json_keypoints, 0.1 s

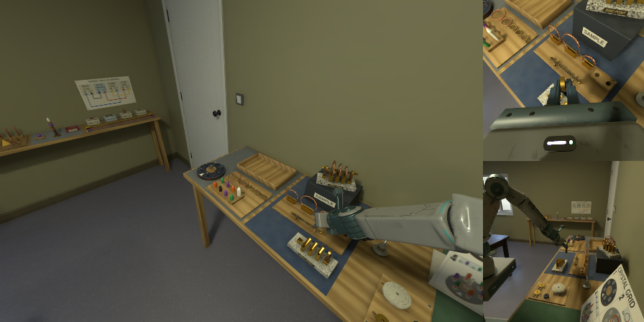R 558 268 167, 53 43 -73, 63 -78 0, 11. Base. Camera -6 206 728, 66 53 -53, 62 -78 0
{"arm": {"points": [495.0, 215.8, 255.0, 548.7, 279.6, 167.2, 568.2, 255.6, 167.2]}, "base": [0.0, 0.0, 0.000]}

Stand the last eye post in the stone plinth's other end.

{"arm": {"points": [472.2, 238.2, 255.2, 538.8, 287.0, 167.5, 548.5, 269.5, 167.4]}}
